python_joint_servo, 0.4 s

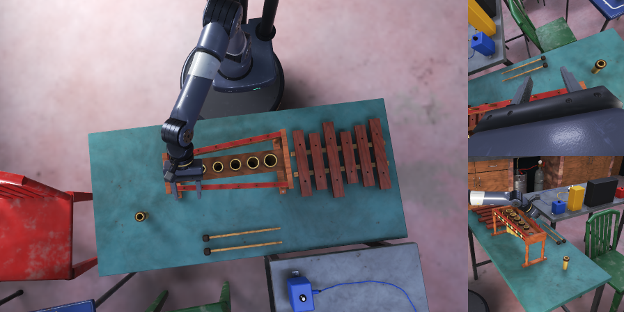R joints 28 19 70 25 48 -34, 603 -212 263, 75 -5 -66, -6 -100 0, 59. Torso joints 286. Base. Camera 614 -73 1306, -11 2 -99, 12 99 0
arm.servo_j([0.493, 0.329, 1.226, 0.440, 0.831, -0.601])
arm.gripper.move(0.059)
torso.move(0.286)
base.move(0.000, 0.000, 0.000)

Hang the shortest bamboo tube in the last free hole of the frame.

arm.servo_j([0.632, 0.504, 1.057, 0.527, 0.850, -0.714])
